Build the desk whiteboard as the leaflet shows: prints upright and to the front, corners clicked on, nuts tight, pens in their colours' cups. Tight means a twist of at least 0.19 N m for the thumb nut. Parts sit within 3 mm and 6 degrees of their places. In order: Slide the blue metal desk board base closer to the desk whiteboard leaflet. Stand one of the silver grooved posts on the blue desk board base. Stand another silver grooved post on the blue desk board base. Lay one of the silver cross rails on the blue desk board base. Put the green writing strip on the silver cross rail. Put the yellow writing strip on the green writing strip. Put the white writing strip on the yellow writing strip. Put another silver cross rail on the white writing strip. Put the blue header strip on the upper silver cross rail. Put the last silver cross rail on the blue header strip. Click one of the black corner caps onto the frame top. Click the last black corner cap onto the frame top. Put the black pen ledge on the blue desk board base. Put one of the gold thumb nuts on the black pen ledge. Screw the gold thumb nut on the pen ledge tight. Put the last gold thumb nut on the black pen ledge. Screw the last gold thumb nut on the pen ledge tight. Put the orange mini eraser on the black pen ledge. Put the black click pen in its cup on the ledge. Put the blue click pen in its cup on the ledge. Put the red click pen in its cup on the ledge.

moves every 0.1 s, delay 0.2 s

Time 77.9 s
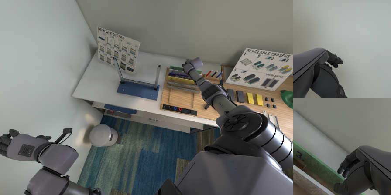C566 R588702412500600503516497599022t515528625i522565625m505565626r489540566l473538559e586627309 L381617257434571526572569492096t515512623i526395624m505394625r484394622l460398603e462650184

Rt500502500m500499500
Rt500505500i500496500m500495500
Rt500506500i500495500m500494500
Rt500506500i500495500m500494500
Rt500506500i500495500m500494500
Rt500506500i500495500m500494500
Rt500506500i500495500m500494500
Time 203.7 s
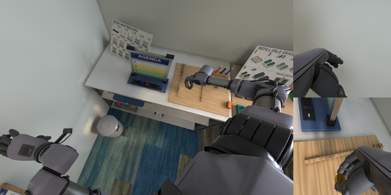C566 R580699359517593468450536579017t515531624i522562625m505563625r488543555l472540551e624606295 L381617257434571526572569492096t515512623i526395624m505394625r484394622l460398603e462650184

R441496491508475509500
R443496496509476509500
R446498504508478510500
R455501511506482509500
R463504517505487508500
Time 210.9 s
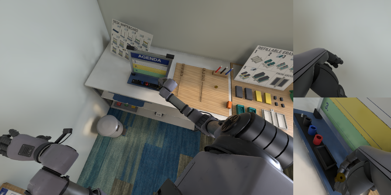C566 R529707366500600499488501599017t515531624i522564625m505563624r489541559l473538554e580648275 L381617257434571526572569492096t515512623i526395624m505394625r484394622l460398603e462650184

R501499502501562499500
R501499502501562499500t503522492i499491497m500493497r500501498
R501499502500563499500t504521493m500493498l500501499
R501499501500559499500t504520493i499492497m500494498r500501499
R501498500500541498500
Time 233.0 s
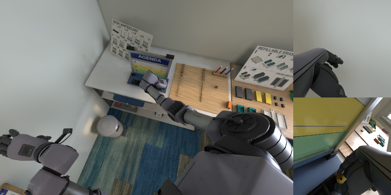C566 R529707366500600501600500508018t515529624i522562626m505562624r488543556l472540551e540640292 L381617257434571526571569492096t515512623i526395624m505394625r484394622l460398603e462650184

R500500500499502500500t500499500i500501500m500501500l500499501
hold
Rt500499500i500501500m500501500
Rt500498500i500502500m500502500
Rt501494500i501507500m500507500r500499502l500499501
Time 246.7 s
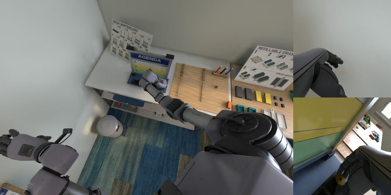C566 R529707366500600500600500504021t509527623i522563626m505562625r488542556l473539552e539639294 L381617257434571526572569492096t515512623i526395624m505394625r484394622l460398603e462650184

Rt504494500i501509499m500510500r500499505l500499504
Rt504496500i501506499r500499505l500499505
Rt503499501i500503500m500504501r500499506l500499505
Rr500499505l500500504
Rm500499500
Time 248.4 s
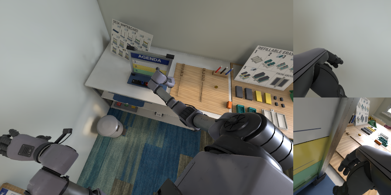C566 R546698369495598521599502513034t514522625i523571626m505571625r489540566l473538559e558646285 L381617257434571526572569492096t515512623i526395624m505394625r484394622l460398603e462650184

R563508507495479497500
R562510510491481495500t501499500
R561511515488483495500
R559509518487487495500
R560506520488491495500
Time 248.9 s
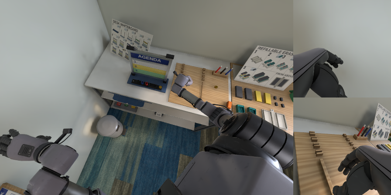C566 R582702374494599512587500549035t515522625i523571626m505572625r489540566l473538559e600636284 L381617257435571526572569492096t515512623i526395624m505394625r484394622l460398603e462650184

R559503521489494496500i500501500
R555500520490497497500
R549498517493499498500
R543498513495499498500
R540499508497499497500m500501500
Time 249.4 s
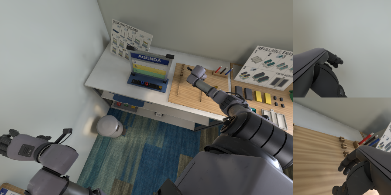C566 R612703384499600492581505558036t515522625i523572626m505572625r489540566l473538559e606625296 L381617257434571526572569492096t515512623i526395624m505394625r484394622l460398603e462650184

R540500504499498496500
R543501500501496495500
R544499494503494494500
R541498487505492494500
R540495477507491498500
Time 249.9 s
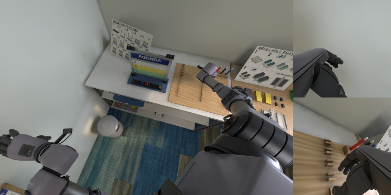C566 R632703386505599490579502562036t515522625i523572626m505573625r489540566l473538559e607622299 L381617257434571526572569492096t515512623i526395624m505394625r484394622l460398603e462650184

R539493470507491502500
R533494469504495505500
R524498472501499508500
R514508481500501508500
R508521491
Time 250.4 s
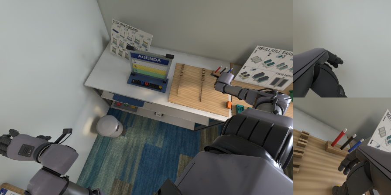C566 R652701373506600500570496571036t515522625i523572626m505573625r489540566l473538559e627606290 L381618257435571526572569492096t515512623i526395624m505394625r484394622l460398603e462650184

R501525498
R498521499
R499511500
hold
hold
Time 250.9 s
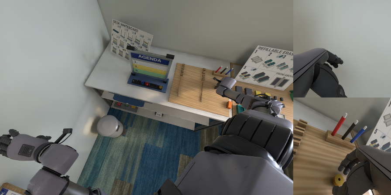C566 R654710370500600500571500570036t515522625i523572626m505573625r489540566l473538559e624613286 L381617257434571526572569492096t515512623i526395624m505394625r484394622l460398603e462650184

Rt500501500i500499500
Rt500505500i500495500m500496500
Rt500508500i499492500m500493500
Rt500510500i499490500m500490500
Rt500510500i499494500m500489500
Rt500499500i500498500m500495500
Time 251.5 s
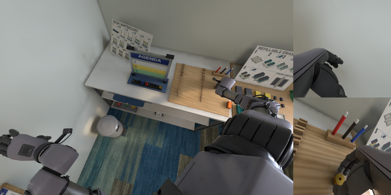C566 R654710370500600500571500570028t515526625i522568626m505569625r489540566l473538559e624614286 L381617257434571526572569492096t515512623i526395624m505394625r484394622l460398603e462650184

Rt500504499i500496499m500499500
Rt502520493i499489496m500493496r500500498l500500499
Rt503533486i499483494m500487493r500500497l500500497
Rt505538482i498480492m500484491
Rt505538481i498479491m500483491r500500497
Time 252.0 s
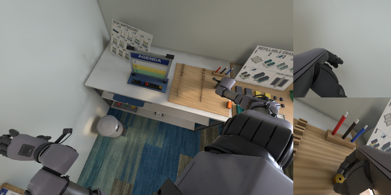C566 R654710369500600500571500570018t515530625i522563626m505562625r489540565l473538559e624614286 L381617257434571526572569492096t515512623i526395624m505394625r484394622l460398603e462650184

R501491501i498478491m500482491r500500497l500500498
R500480501t505537482l500500498
R487479502498497500500t505535483i498479492m500483492r500500497l500500498
R469487503496492500500t505534484i498480492m500484492l500501498
R451495502495489500500t505532486i498481493m500485493r500501497l500501498
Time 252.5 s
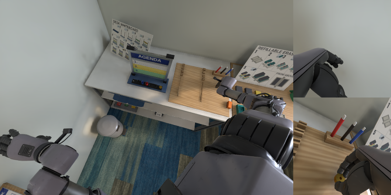C566 R654705370501600500571500570016t514532624i522563625m505563625r489540560l473538555e629605288 L381617257434571526572569492096t515512623i526395624m505394625r484394622l460398603e462650184

R443498501494486500500t505531486l500501498
R442499498493485501500t505530487i499482493r500501498l500501498
R445500495494486502500m500486493r500501499
R453500492495489503500t504529488i499482494r500501499l500501499
R460500491496490503500m500486494r500502499
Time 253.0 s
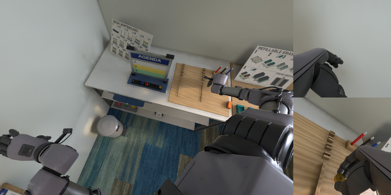C566 R630703370502600491555506583017t515531624i522563626m505563625r488541557l473539552e630601290 L381617257434571526572569492096t515512623i526395624m505394625r484394622l460398603e462650184

R460500488496490503500
R453500483495489503500
R448499478494487504500
R446498475494486505500
R447495473495486506500t503528489m500487494
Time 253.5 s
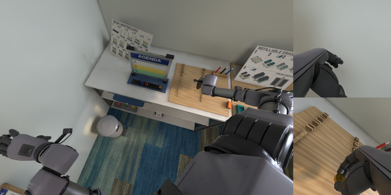C566 R603702362500598482535517592017t515532624i522564626m505563625r488543556l472540551e629603289 L381617257434571526572569492096t515512623i526395624m505394625r484394622l460398603e462650184

R447493472496486506500
R449489471496487506500
R448486470496486506500
R452483470497486506500
R455481471497487507500
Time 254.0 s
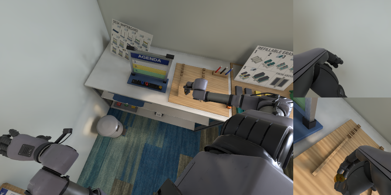C566 R578699348496597475511525596017t515531624i522563626m505563625r488543556l472540551e629607285 L381617257434571526572569492096t515512623i526395624m505394625r484394622l460398603e462650184

R461481475498489506500
R470485481499492505500
R483491489499495503500
R494496496
hold
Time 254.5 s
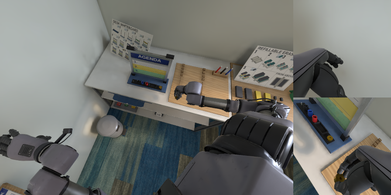C566 R555690333492595470487529595017t515531624i522563626m505563625r488543556l472540551e628612281 L381617257434571526572569492096t515512623i526395624m505394625r484394622l460398603e462650184

hold
hold
B503501506
B511504519
B521507535
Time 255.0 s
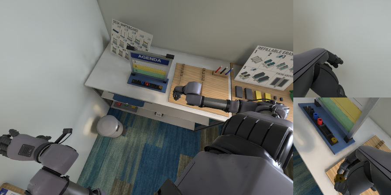C566 R554689333492595470486529595017t515531624i522563626m505563625r488543556l472540551e628611281 L381617257434571526572569492096t515512623i526395624m505394625r484394622l460398603e462650184

B529511550
B535514562
B538515567
B539515568
B538515567
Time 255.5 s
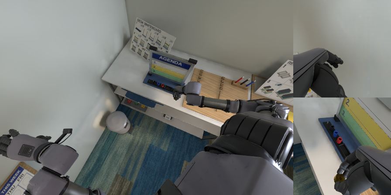C566 R554689333492595470486529595017t515531624i522563626m505563625r488543556l472540551e628611281 L380617257434571526572569492096t515512623i526395624m505394625r484394622l460398603e462650184

B533513558
B525510545
B517506530
B507502513
Rt505528489
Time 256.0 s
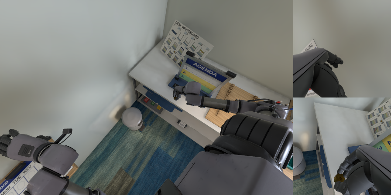C566 R554689333492595470486529595017t515531624i522563626m505563625r488543556l472540551e630612279 L380617257434571526572569492096t515512623i526395624m505394625r484394622l460398603e462650184

hold
hold
hold
Rt503529488m500487494
hold
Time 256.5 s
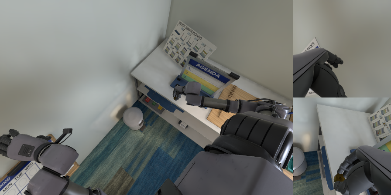C566 R554689333492595470486529595017t516531624i522563626m505562625r488543556l472540551e628611281 L381617257434571526572569492096t515512623i526395624m505394625r484394622l460398603e462650184

hold
R503503512502497500500
R507508525505493500500
R511511538508489500500
R514513545509488500500
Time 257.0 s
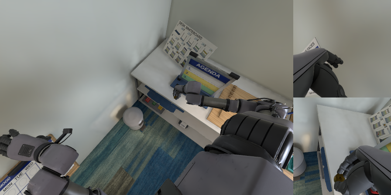C566 R556691338494596472481526595017t516531624i522563626m505562625r488543556l472540551e628611282 L381617257434571526572569492096t515512623i526395624m505394625r484394622l460398603e462650184

R514512545510488500500
R514511540510489500500
R514510535510491500500
R514510533510492500500
R513509530510492501500
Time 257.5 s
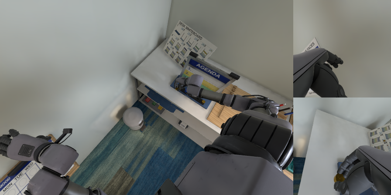C566 R562696359498599486463512592017t516531624i522563626m505562625r488543556l472540551e624614286 L381617257434571526572569492096t515512623i526395624m505394625r484394622l460398603e462650184

R510508524509494501500
R507505514506497500500
hold
hold
R500500500
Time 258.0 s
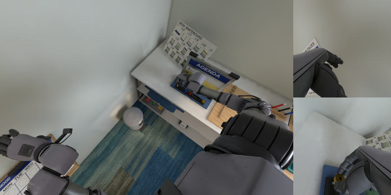C566 R567700371498600499454500589017t516531624i522563626m505562625r488543556l472540551e620618287 L381617257434571526572569492096t515512623i526395624m505394625r484394622l460398603e462650184

R500501500
R500503500
R500505500500500501500
R500505500
R500505500
R500505500
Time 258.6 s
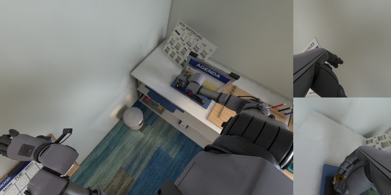C566 R567701371497600499454499589017t516531624i522563626m505562625r488543556l472540551e619620286 L381617257434571526572569492096t515512623i526395624m505394625r484394622l460398603e462650184

R500506500
R500506500
R500505500
R500505500
R500505501
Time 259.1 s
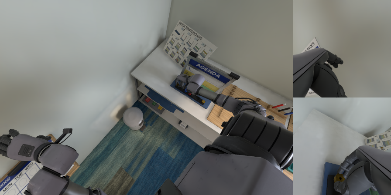C566 R567705371497600499454499589017t516531624i522563626m505562625r488543556l472540551e617623285 L381617257434571526572569492096t515512623i526395624m505394625r484394622l460398603e462650184

hold
R501499500
hold
hold
hold
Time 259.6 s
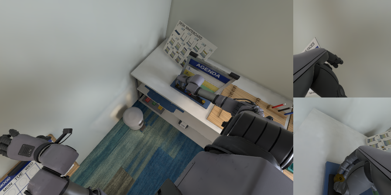C566 R567706371497600499454499589017t516530624i522563626m505562625r488543556l472540551e616624285 L381617257434571526572569492096t515512623i526395624m505394625r484394622l460398603e462650184

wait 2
R500501501500516499500t501519494i499489496m500492497
R500501502500532497500t500503499i500498499m500499499
R499502502500541497500t500501500i500501500m500501500
R500502502500549498500t500501500i500500501m500499500
R501501501500557499500t500504500i500499500m500501501r501497510l501498509
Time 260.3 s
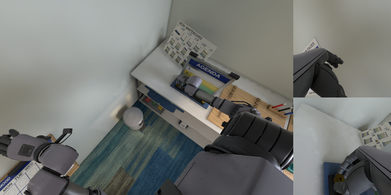C566 R567706371498600499474500597018t515529624i522563626m505562625r488543556l472540551e614628282 L381617257434571526572569492096t515512623i526395624m505394625r484394622l460398603e462650184

R500500501500562499500t501510498i500495499m500498500l501498508
R499500502500561499500t502515496i499493497m500497498r500499505l500499503
R499499502500561499500t503513497i500494498m500497499r500500497
R499498501500558498500t504511497i500496498m500499499r500500497
R500498501500541498500t505512498r500500497l500500498
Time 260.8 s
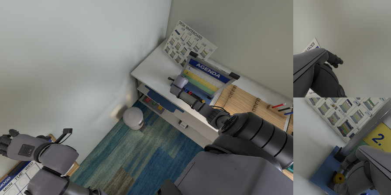C566 R568707371498600499576502565019t513528625i522562625m505561624r489541564l473538557e584643285 L381617257434571526571569492096t515512623i526395624m505394625r484394622l460398603e462650184

R500498502500522499500t503509498i500496499
R501498502500510499500t501502500i500498500m500499500r500501500l500501500
R500498502500500499500t499499500i500499500r500500501l500500501
R500499503501477500500t500499500i500500499m500501500
R500500502501453500500t500499500i500501500
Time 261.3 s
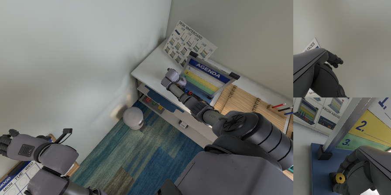C566 R568706371500600499598500519020t513527625i522564626m505562625r488541560l473539555e573643291 L381617257434571526572569492096t515512623i526395624m505394625r484394622l460398603e462650184

R501500499500441500500i500502500m500501499
R500500499500440500500t500498500i500504501m500503500
R500499501500438501500t501495499i501507500m500507500r500500502l500500501
R500499500500438501500t502504499i500498500m500500501r500499505l500499504
R500499499500442501500t502506499i500498499m500500501
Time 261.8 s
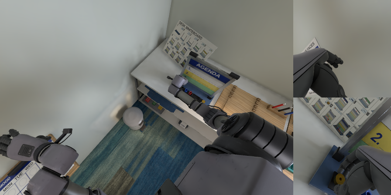C566 R567706372500600499558500582025t513525625i522565625m505564624r489541561l473538556e593641281 L381617257434571526572569492096t515512623i526395624m505394625r484394622l460398603e462650184

R499499499500447502500t502516497i499492498m500495499r500500502l500500501
R499499500501459502500t501501500i500498500m500499500r500500501l500500501
R500498502501474501500i500501500m500497500
R500499502500487501500t501514496i500495498m500495498r500500499l500500499
R500499501500495501500t502529489i499487495m500488494r500500497l500500497
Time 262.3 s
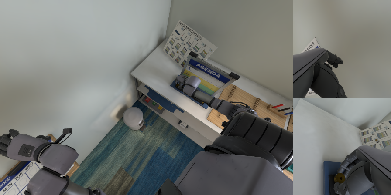C566 R567706371501600500464501593021t515529624i522564625m505564624r489540565l473538559e614627283 L381617257434571526572569492096t515512623i526395624m505394625r484394622l460398603e462650184

R500499501500509501500t504538483i499484494m500486492
R500499502500527500500t503534485m500487494r500500497l500500498
R499499502500539500500t504533486i499484495r500500497l500500498
R500499502500548500500t504531487i499485495l500500498
R501499503501556500500t504530488i499486496m500488495r500500497l500500498
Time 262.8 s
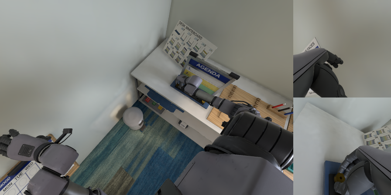C566 R567706371500600499469501595017t515531624i522563624m505561623r489540563l473537557e613628283 L381617257434571526572569492096t515512623i526395624m505394625r484394622l460398603e462650184

R501499502501561499500t504527490i499488496m500490496l500501498
R501499502500562499500t504524491i499491497m500492497r500501497l500501498
R502499502500562499500t504521493i499492497m500493497l500501498
R501499502500561499500t504519494i499493498m500494498r500501498l500501498
R501499501500547498500t504519494i500494498m500495498r500501499
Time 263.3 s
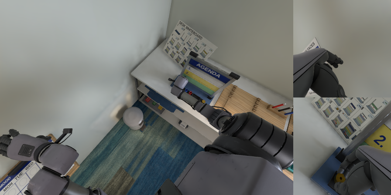C566 R567706371499600500563501578017t514529624i522562624m505561624r489540558l473538553e592642281 L381617257434571526571569492096t515512623i526395624m505394625r484394622l460398603e462650184

R501499501499528498500t503517495r500501499l500501499
R501499501500513499500t502507498i500497499m500497499
Rt500499500i500499500m500499500r500499501l500499501
R501499501500485499500i500501500m500500499r500499501l500499501
R501500502500459500500m500501500
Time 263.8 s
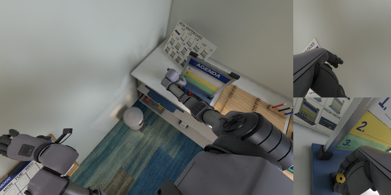C566 R567706371499600500598501519019t514528624i522563624m505562624r488542556l472540551e573643291 L381617257434571526572569492096t515512623i526395624m505394625r484394622l460398603e462650184

R501500500500443500500t501500500i500501500
R501500499500439500500t500499500i500502500m500502500
R500500499500438500500t499495499i501506500m500506500r500500501l500500501
R500500500500440501500t500501500i500502501m500501501r500499509l500499507
R500499500500441501500t500501500i500498501m500497501
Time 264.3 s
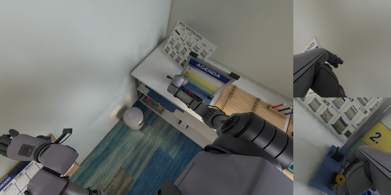C566 R567706372501600499553500585024t515525624i522565624m505564624r488541557l473539552e597640280 L381617257434571526572569492096t515512623i526395624m505394625r484394622l460398603e462650184

R500499500500445502500t500501501i500497501m500497501
R499499500500454502500t500499500i500495500m500497500l500500502
R500499500501470502500t501510498i500497499m500497499r500500499l500500501
R500499500500484501500t500502500i500499500m500499500r500500501
Rt501505499i500497499m500498499r500501500
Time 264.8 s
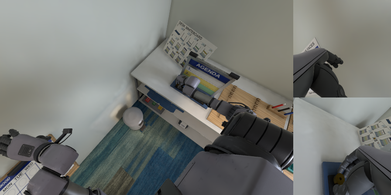C566 R567706371501600500467501594024t515524625i522564626m505563625r489540566l473538559e613628283 L381618257434571526572569492096t515512623i526395624m505394625r484394622l460398603e462650184

R500500501500504501500t501515496i499489497m500492497r500500498l500500498
R500500500500521500500t503528490i499484494m500487494
R500500500500535500500t503529490r500500497l500500497
R499500500500545500500t503527491i499484495r500500497
R500500501500553500500t504525491i499485495m500490496r500500497l500500498
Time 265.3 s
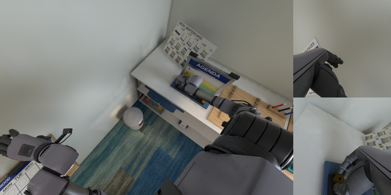C566 R567706371500600500472500596017t514528624i522562625m505560624r489540564l473538558e612629281 L381617257434571526572569492096t515512623i526395624m505394625r484394622l460398603e462650184

R500500501500560500500t504522493i499488496m500492497r500500497l500500498
R500500501500562499500t504519494i499490497m500494498r500500497l500500498
R500500501500561499500t504516495i499491497m500495498l500500498
R500500501500561499500t504513496i499493498m500497499r500501497l500501498
R500500501500551499500t504512497i499494498m500498499l500501498
